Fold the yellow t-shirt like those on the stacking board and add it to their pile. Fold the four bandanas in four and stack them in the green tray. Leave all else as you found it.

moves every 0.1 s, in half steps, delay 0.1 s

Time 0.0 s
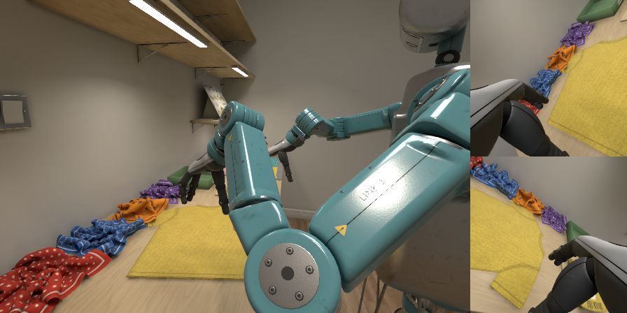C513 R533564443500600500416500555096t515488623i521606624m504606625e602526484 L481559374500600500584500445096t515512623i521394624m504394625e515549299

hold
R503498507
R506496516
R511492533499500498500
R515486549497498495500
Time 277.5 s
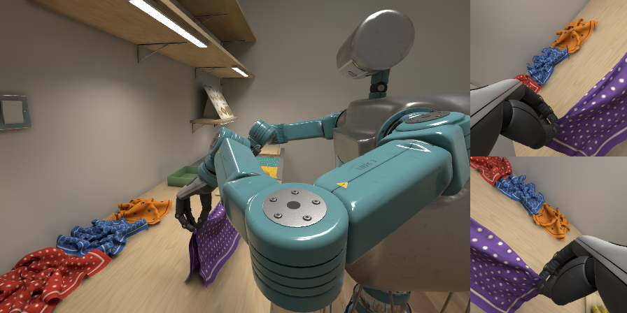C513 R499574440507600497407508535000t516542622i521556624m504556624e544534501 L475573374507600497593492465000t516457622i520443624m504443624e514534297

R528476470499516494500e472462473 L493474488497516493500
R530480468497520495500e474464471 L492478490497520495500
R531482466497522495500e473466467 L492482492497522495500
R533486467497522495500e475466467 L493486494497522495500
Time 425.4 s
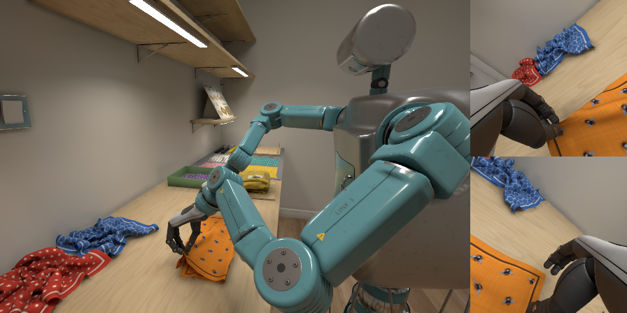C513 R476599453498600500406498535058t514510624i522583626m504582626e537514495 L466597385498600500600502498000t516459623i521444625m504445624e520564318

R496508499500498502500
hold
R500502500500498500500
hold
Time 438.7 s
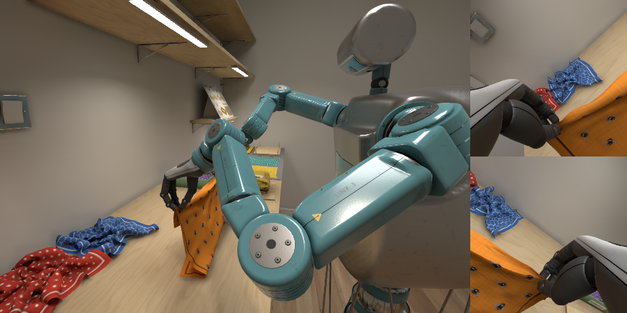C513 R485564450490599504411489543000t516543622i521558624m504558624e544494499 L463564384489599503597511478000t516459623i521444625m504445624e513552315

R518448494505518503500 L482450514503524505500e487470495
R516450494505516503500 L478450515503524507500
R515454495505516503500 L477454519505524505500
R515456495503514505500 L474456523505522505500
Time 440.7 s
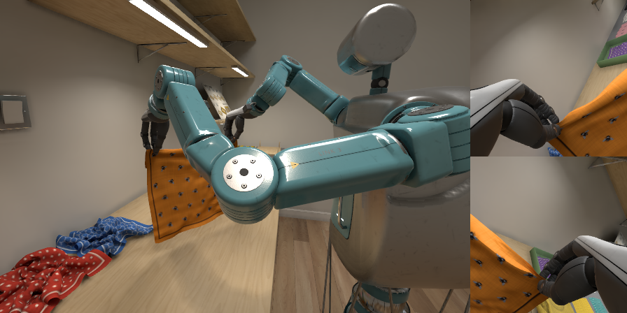C513 R496532447483597520435474571000t516543622i521558624m504558624e547470484 L443532402483597520568526432000t516459623i521444625m504445624e503532327

hold
hold
hold
hold
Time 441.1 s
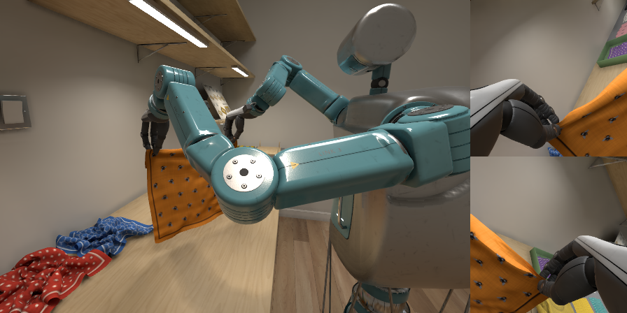C513 R496532447483597520435474571000t516543622i521558624m504558624e547470484 L443532402483597520568526432000t516459623i521444625m504445624e503532327

hold
hold
hold
hold
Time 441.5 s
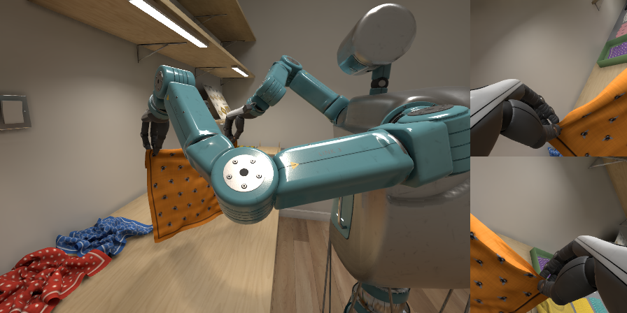C513 R496533447483597520434474571000t516543622i521558624m504558624e547470484 L443532402483597520568526432000t516459623i521444625m504445624e503532327

hold
hold
R500504500 L500504500
R500510500499500498500 L500510500
R500520500 L500520498498502500500
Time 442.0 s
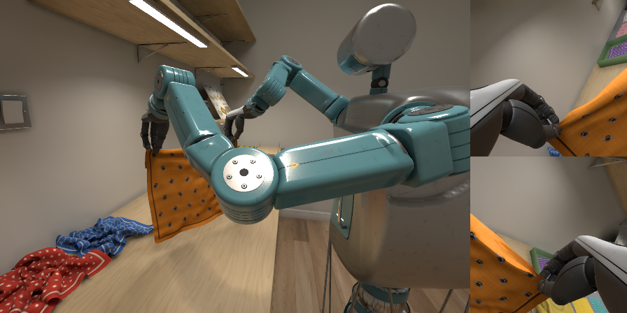C513 R496533447483597520435474571000t516543622i521558624m504558624e547470484 L443532402483597520568526432000t516459623i521444625m504445624e503532327

R500526500497502497500 L500526498497502497500
R500532498 L500534498497500497500
R503536497497500497500 L501538496497500497500
R506538491495500497500 L504538491497500497500
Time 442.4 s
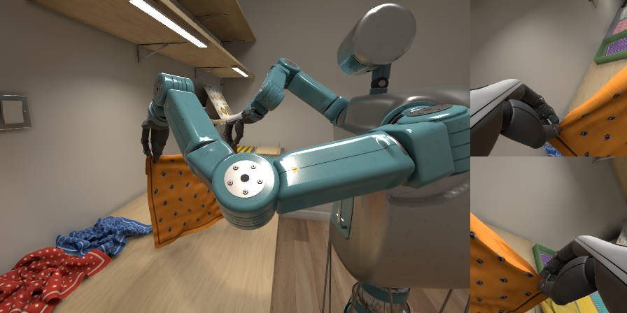C513 R496538447485597518435476572000t516543622i521558624m504558624e545473484 L443538402484597518568524431000t516459623i521444625m504445624e503534327

R511536486495500497500 L510534486495500497500
R517532481495500497500 L517532481495500497500
R520528478497500495500 L520528478495500495500
R520526478497500495500 L520528478
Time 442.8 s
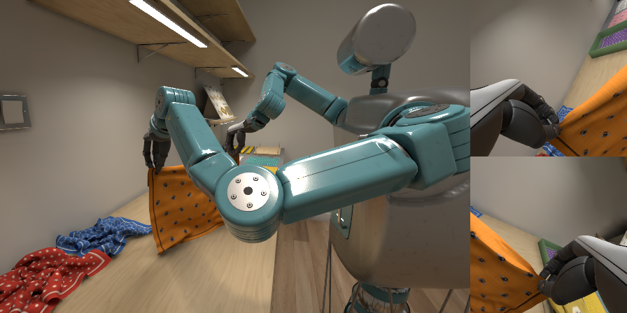C513 R498545444487598515434481573000t516543622i521558624m504558624e542476483 L445545399487598515568520430000t516459623i521444625m504445624e505538324

R518528477495500497500e489506485 L518528477497500495500
R520528478495500497500 L518528477495500497500
R520528478495500495500 L520526478495500497500
R518528477495500495500 L520528478495500495500
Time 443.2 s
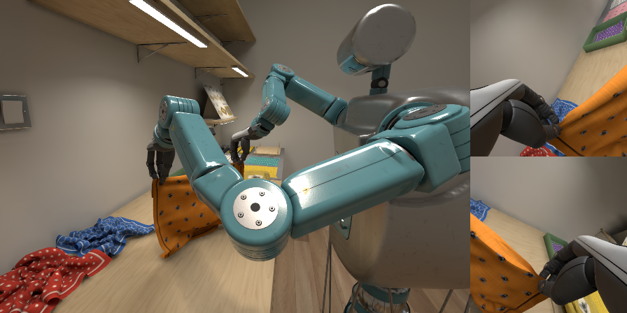C513 R502551440490599512434484573000t516543622i521557624m504558624e539478480 L449551394489599512569516430000t516459623i521444625m504445624e507542319

R518528477495500497500 L518528477495500495500
R520528478495500497500 L518528477495500495500
R520526478495500495500 L520528478495500495500
R520526478495500495500 L520526478495500495500
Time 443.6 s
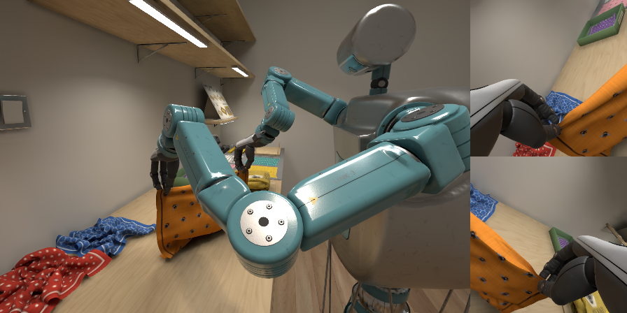C513 R506557435493599508433489574000t516543622i521557624m504558624e536481477 L453557389493599509570511429000t516459623i521444625m504445624e509545315

R520528478 L520528478495500497500
R520528478495500497500 L520528478495500497500
R518528477495500495500 L520528478495500495500
R518528477495500495500 L518528477495500495500
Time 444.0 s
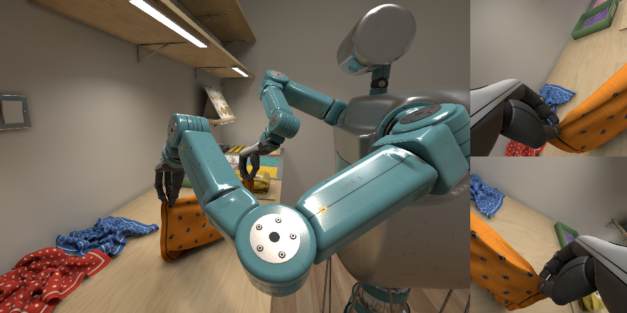C513 R510563430496600505433493574000t516543622i521557624m504558624e533485473 L458563385495600505570507429000t516459623i521444625m504445624e512547310

R518528477495500497500 L518528477495500497500
R520528478495500497500 L518528477495500497500
R519528480495500495500 L520528478495500495500
R519528480495500495500e491516479 L519528480495502495500
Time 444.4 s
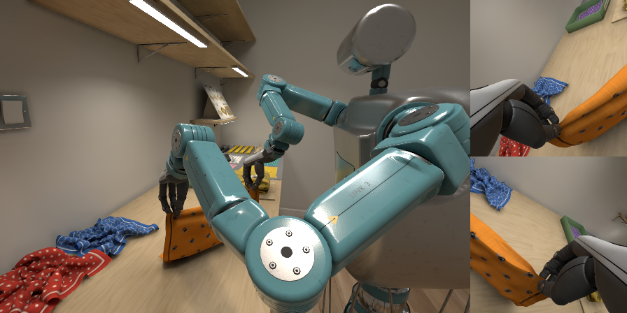C513 R514569425499600501433498574000t516543622i521557624m504558624e531489470 L462569380498600501570502429000t516459623i521444625m504445624e515549306

R518528477495500495500e491514479 L517528479495500495500
R518528477495500497500 L518528477495500495500
R518528477495500497500 L518530477495500495500
R517526481495500497500 L517526481495500497500
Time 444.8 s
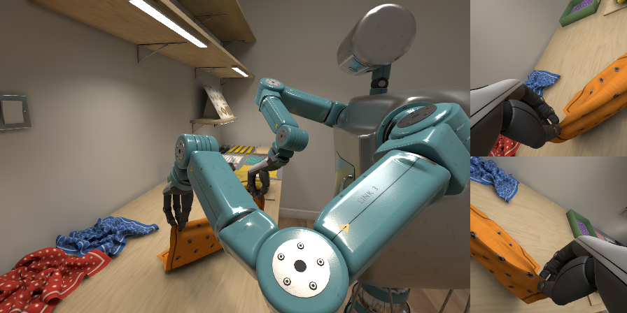C513 R518575420502600498433503574000t516543622i521557624m504558624e529493466 L466575375502600498570497429000t516459623i521444625m504445624e518551302

R514522485495500497500 L514522485497500497500
R509516490497500497500 L509514488
R506510493 L506510493499500498500
hold
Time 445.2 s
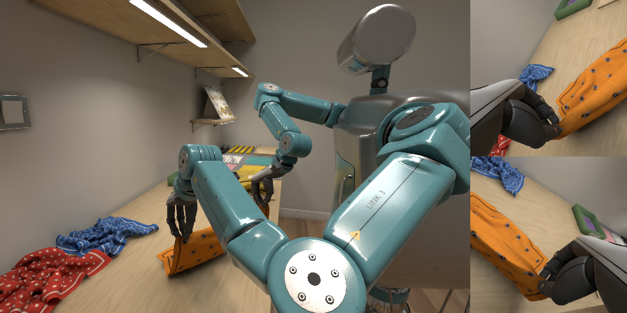C513 R521579417504600495433507574000t516543622i521557624m504558624e527497464 L468579372504600496570494429000t516459623i521444625m504445624e521552299

R502502499 L502502499
hold
L500500500
hold
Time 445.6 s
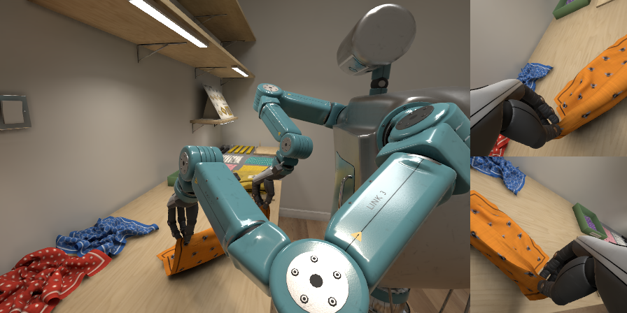C513 R522580416504600495433507574000t516543622i521557624m504558624e527497463 L469580371505600495570493429000t516459623i521444625m504445624e521552299

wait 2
R498498500
R497494503 L497494503500500502500
R494486509502500500500 L492486508501500502500
R488476516503500503500 L488476516503500503500
